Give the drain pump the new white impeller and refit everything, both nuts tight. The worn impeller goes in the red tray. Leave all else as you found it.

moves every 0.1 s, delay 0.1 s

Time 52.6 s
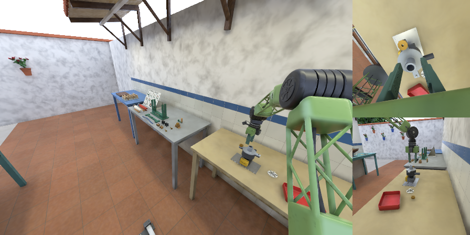C526 R635643431500600499586500551044e599521338

R490513507501514500500
R497507502
R499502501500502500500
R500500500
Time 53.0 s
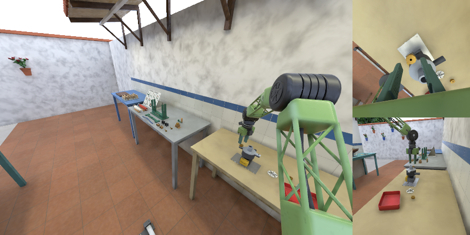C526 R629647435500600500595500531044e596524342

hold
hold
hold
hold
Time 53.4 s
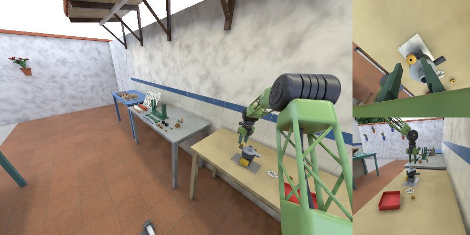C526 R629647435500600500595500530044e596524342

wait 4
R500511500500500500494
R500521500
R500523500
R500515499
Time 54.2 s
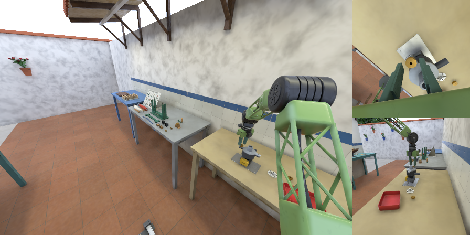C526 R629653435500600500595500530038e596526343

R500508500
hold
hold
R500499500500500501477
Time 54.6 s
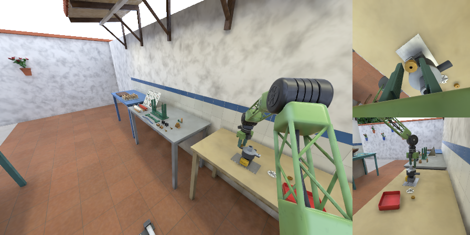C526 R629656435500600500595500530038e597528345

hold
R500500500500500500500
R501500500
hold
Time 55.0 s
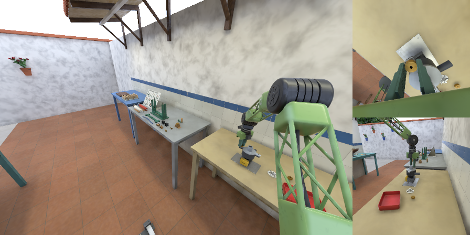C526 R629656435500600500595500530025e597528345

hold
hold
hold
R501500500500483500500
R501500500500466500500
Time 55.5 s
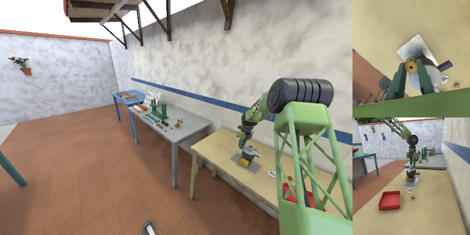C526 R629656435500600500595500532025e597528345

R501500500500458500500
R500500500501457500500
R500500500501457500500
R501500500500457500500
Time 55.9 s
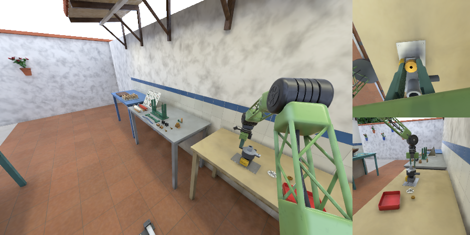C526 R629656435500600500560500580025e597528345

R501500500500458500500
R501500500500458500500
R500500500500458500500
R500500500500458500500
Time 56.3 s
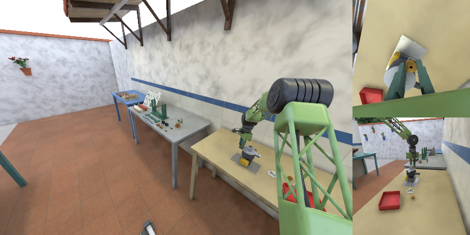C526 R629656435500600500502500600025e597528345

R500500500501458500500
R501500500501458500500
R501500500500458500500
R500500500500458500500
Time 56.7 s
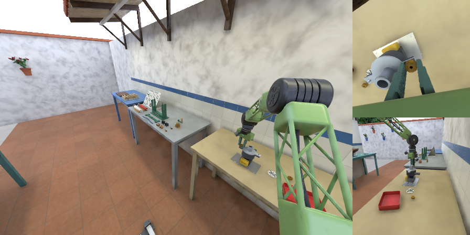C526 R629656435500600500443500583025e597528345

R500500500500458500500
R500500499500458500500
R501500499500458500500
R501500499500458500500
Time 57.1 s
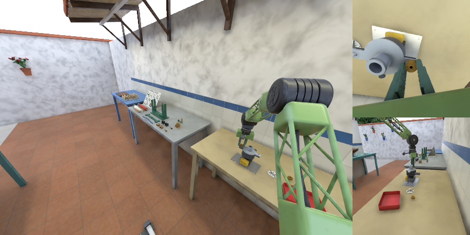C526 R629656435500600500406500534025e597528345

R501500499500458500500
R500500500500458500500
R500500500500458500500
R501500499500458500500
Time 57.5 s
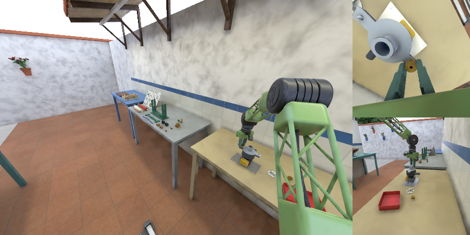C526 R629656435500600500404500473025e597528345

R501500499500458500500
R501500499500458501500
R501500500500458501500
R501500500500458500500
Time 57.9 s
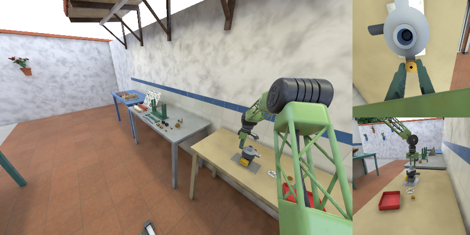C526 R629656435500600500437500422025e597528345

R501500500500458500500
R501500500500458500500
R501500500500458500500
R501500500500458500500
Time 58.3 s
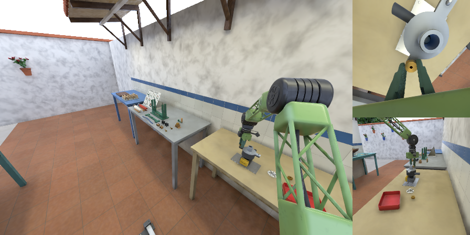C526 R628656435500600500494500400025e597528345

R501500500500458500500
R501500500500458500500
R501500500500458500500
R501500500500458500500
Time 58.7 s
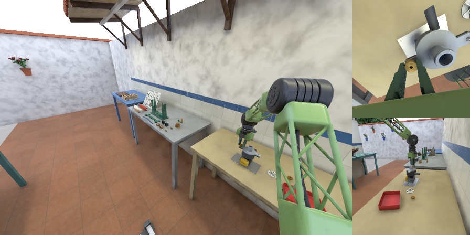C526 R629656435500600500553500415025e597528345

R501500500500461500500
R501500500500475500500
hold
hold
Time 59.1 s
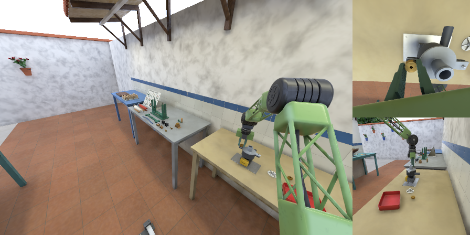C526 R629656435500600500585500447025e597528345

R501500500500500500500
hold
R501500500500500500510
R501500500500501500509
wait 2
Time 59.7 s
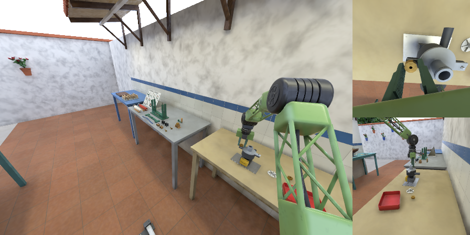C526 R629656435500600500585500448035e597528345

R500500500500503500500
R500500500500517500500
R500500500500532500500
R500500500500540500500
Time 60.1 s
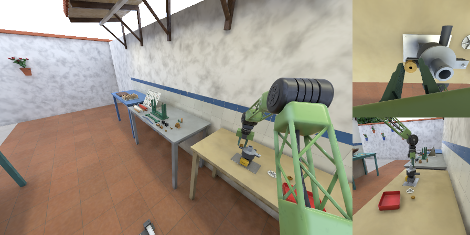C526 R629656435500600500579500439034e597528345

R500500500500542500500
R500500500500542500500
R500500500500542500500
R500500500500542500500
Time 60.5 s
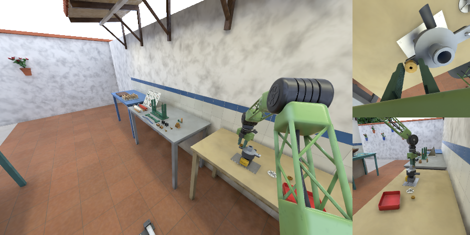C526 R629656435500600500531500405034e597528345

R500500500500541500500
R500500500500541500500
R500500500500542500500
R500500500500542500500
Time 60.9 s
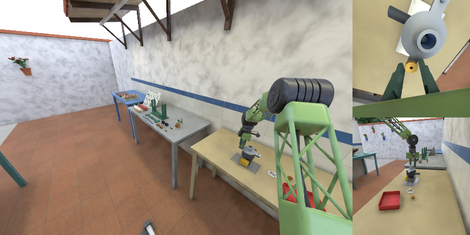C526 R629656435500600500470500405034e597528345

R500500500500542500500
R500500500500542500500
R500500500500541500500
R500500500500541500500
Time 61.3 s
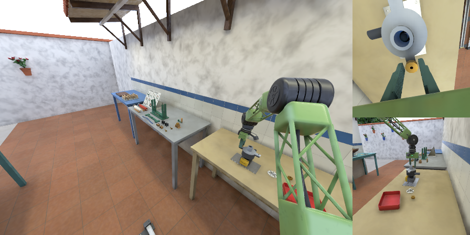C526 R629656435500600500420500440034e597528345

R500500500500542500500
R499500500500542500500
R499500500500542500500
R500500500500542500500
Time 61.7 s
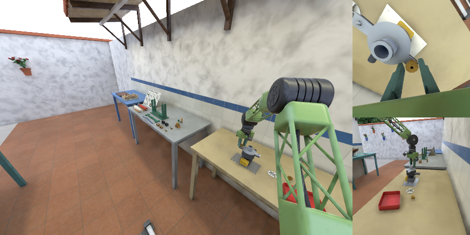C526 R629656435500600500400500497034e597528345

R501500500500542500500
R500500500500541501500
R500500500500541501500
R500500500500542500500
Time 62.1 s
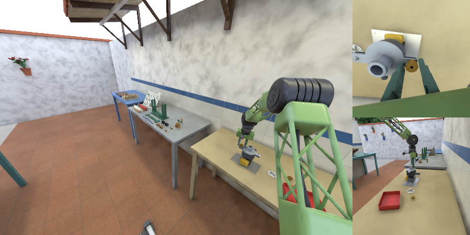C526 R629656435500600500417500555034e597528345

R500500500500542500500
R500500500500542500500
R500500500500542500500
R500500500500541500500
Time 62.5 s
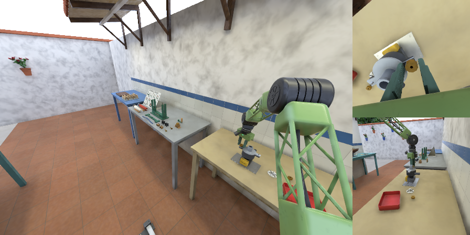C526 R629656435500600500464500593034e597528345

R500500500500541500500
R500500500500542500500
R500500500500542500500
R500500500500542500500
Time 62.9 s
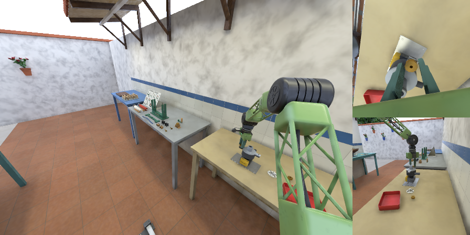C526 R629656435500600500525500597034e597528345

R500500500500542500500
R500500500500541500500
R500500500500541500500
R500500500500540500500
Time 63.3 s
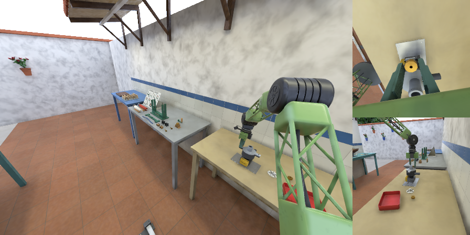C526 R629656435500600500576500565034e597527345

R500500500500530500500
R500500500500519500500
R500500500500509500500
hold
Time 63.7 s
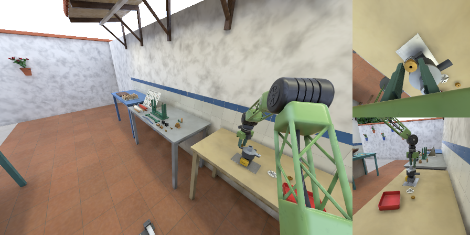C526 R629656435500600500597500525034e597528345

hold
R500500500500500500489
hold
hold
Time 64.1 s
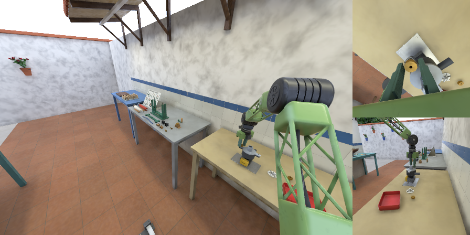C526 R629656435500600500597500523033e597527345

hold
R500500501500497500500
R500500501500483500496
R500500500500468500500
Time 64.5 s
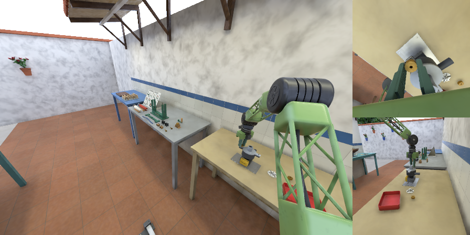C526 R629656435500600500597500524025e597528345

R501500500500460500500
R500500500500459500500
R500500500500459500500
R500500500500459500500
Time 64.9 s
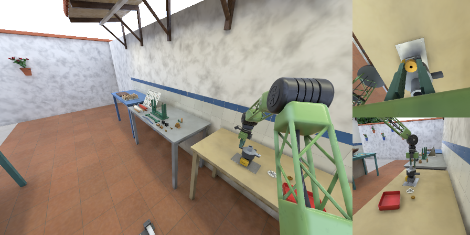C526 R629656435500600500572500570025e597528345

R500500500500459500500
R500500500500459500500
R500500500500459500500
R500500500500459500500
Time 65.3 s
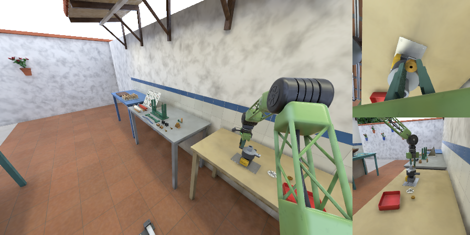C526 R629656435500600500519500598025e597528345

R500500500500459500500
R500500500500459500500
R500500499500459500500
R500500499500459500500
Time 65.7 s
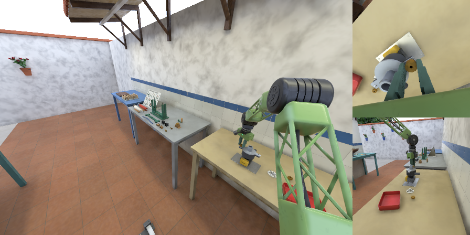C526 R629656435500600500460500592025e597528345

R500500499500459500500
R500500499500459500500
R500500499500459500500
R500500499500459500500
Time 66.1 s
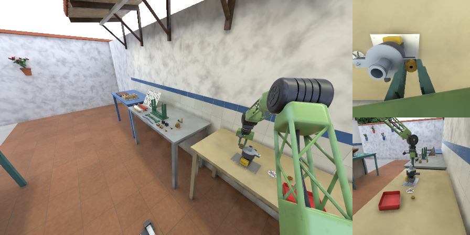C526 R629656435500600500415500553025e597528345

R500500499500460500500
R500500499500460500500
R500500499500459500500
R501500499500459500500
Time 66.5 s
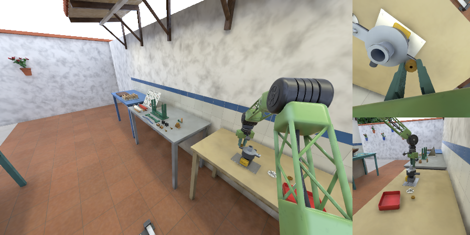C526 R629656436500600500400500496025e597528345

R501500499500459500500
R501500499500459500500
R501500499500459500500
R501500499500459500500
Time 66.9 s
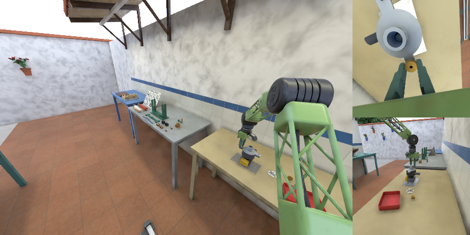C526 R629656435500600500420500440025e597528345

R501500499500459500500
R501500499500459500500
R501500499500459500500
R502500499500459500500
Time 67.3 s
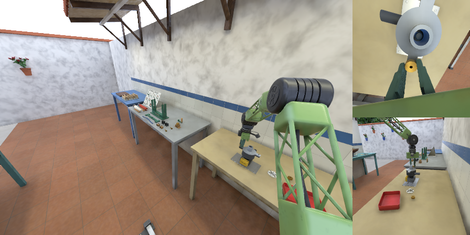C526 R628656435500600500469500405025e597528345

R502500500500459500500
R502500500500459500500
R501500500500459500500
R502500500500459500500
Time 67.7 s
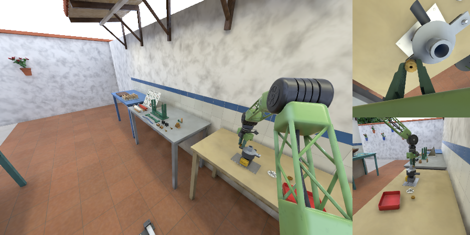C526 R628656435499600500529500404025e597528345

R502500500501459500500
R502500500501460500500
R501500500500470499500
R501500500500486499500
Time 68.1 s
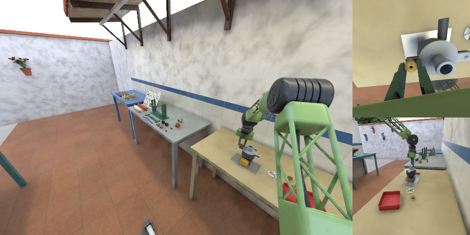C526 R628656435499600500578500437025e597528345

hold
R501500500500500500500
hold
R501500500500500500510
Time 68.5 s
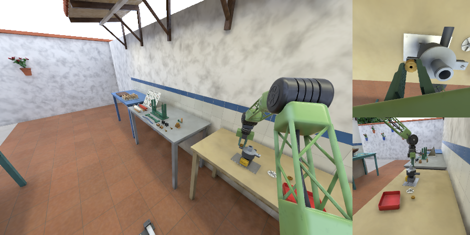C526 R628656435500600500585500447025e597528345

R501500500500500500509
hold
hold
hold
R500500500500511500500
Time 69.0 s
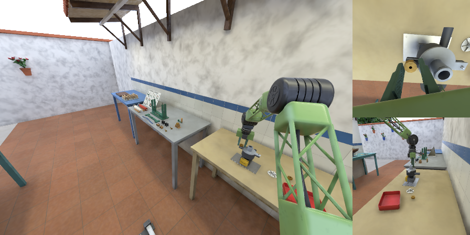C526 R629656435500600500585500448034e597528345

R500500500500528500500
R500500500500538500500
R500500500500541500500
R500500500500542500500
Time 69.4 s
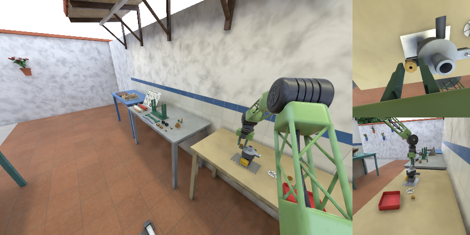C526 R629656435500600500563500422034e597528345

R500500500500542500500
R500500500500542500500
R500500500500542500500
R500500500500541500500
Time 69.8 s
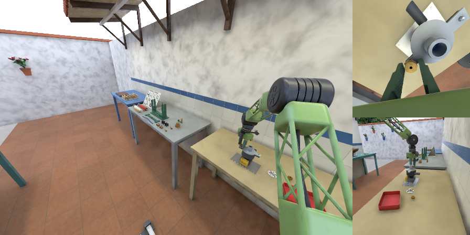C526 R629656435500600500506500400034e597527345

R500500500500541500500
R500500500500542500500
R500500500499542500500
R500500500499542500500
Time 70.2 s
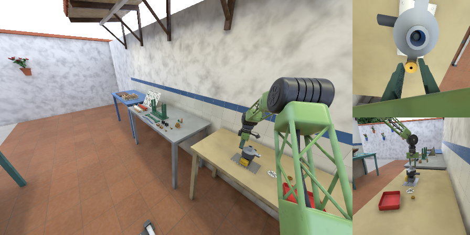C526 R629656435500600500447500415034e597527345

R500500501500542500500
R500500500500541500500
R500500500500541500500
R500500500500542500500
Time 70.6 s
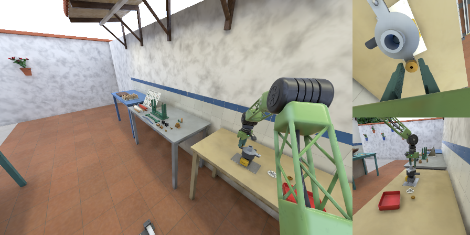C526 R629656435500600500408500461034e597528345

R500500500500542500500
R500500500500542500500
R500500500500542500500
R500500500500542500500
